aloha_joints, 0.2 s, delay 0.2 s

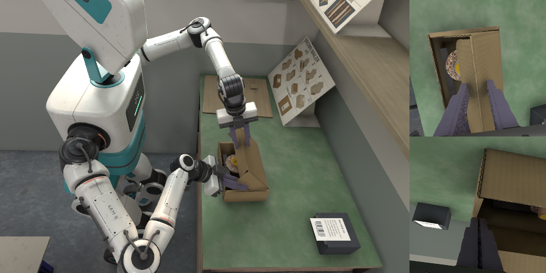R joints 73 51 -92 131 -166 74 84, 532 -147 102, 84 11 -54, -14 99 -1, 2. L joints 113 9 -101 84 -82 78 -8, 519 -18 183, 28 -4 -96, 95 15 27, 32. Torso joints 307. Base. Camera 372 -629 897, 1 66 -75, 100 6 6
[1.969, 0.160, -1.769, 1.474, -1.429, 1.364, -0.136, 0.25, 1.274, 0.886, -1.606, 2.288, -2.890, 1.287, 1.464, 0.02, 0.307, 0.000, 0.000, 0.000]

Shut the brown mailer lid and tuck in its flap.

[1.959, 0.165, -1.780, 1.481, -1.442, 1.350, -0.133, 0.23, 1.281, 0.899, -1.599, 2.290, -2.867, 1.258, 1.458, 0.00, 0.307, 0.000, 0.000, 0.000]
